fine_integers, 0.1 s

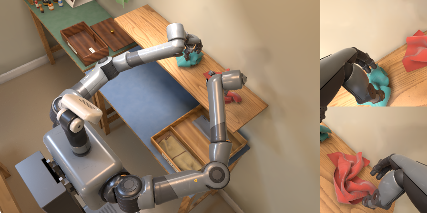R 718 -129 1303, 7 7 -100, 98 18 8, 54, tips 17 12 124, 27 82 124, 6 83 124, -16 83 121. L 737 129 1300, 8 -2 -100, -100 -5 -8, 55, tips 17 -11 123, 27 -82 125, 6 -83 125, -16 -83 121. Base. Camera -63 -472 2259, 41 40 -82, 75 -66 5
71785,-12925,130288,20058,24091,1553,5435,1685,1158,12392,2679,8229,12449,560,8257,12449,-1578,8251,12083,73719,12939,130010,-22430,21376,-1120,5505,1677,-1106,12336,2680,-8248,12460,560,-8274,12471,-1580,-8271,12083,0,0,0

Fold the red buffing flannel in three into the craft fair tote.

71988,-12383,130254,20054,24080,1455,5408,1694,1139,12392,2658,8250,12450,560,8263,12445,-1562,8271,12085,73921,13489,129725,-22472,21419,-1151,5472,1687,-1111,12338,2660,-8278,12458,560,-8282,12468,-1565,-8310,12083,2315,106,1009
